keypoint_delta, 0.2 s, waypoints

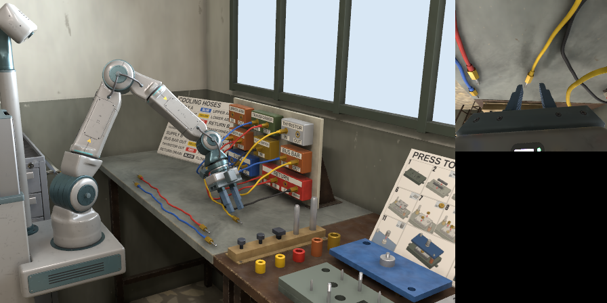R 27 565 1453, 38 85 -36, 68 0 73, 34. Base. Camera 611, 0 25 97, 100 0 0

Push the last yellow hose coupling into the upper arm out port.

R500520497500500500500500500 B500500500
